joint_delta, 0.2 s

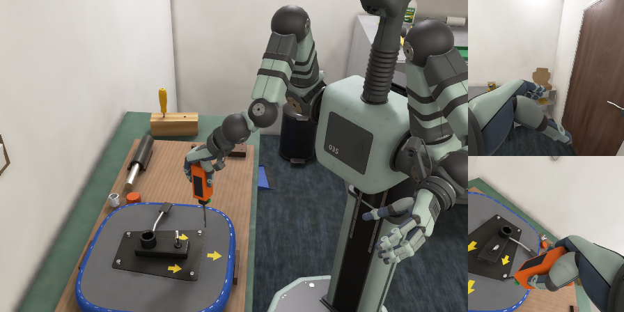R joints 155 -9 26 113 48 -28 61, 473 -181 277, 1 0 -100, 47 -88 1, 36, tips 12 8 104, 16 56 106, 3 56 105, -11 56 102. L joints 170 -18 -66 144 -69 18 31, 434 311 468, 75 -47 -47, -61 -76 -23, 81, tips 13 10 103, 18 -89 104, 3 -89 105, -11 -90 102. Torso joints 761. Base. Camera 944 594 992, -49 -65 -58, -81 59 2

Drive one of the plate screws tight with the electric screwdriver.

R478492512490508515508485t501530494i500479492m500488495r500496499 L501500500501500500498500 B500500500
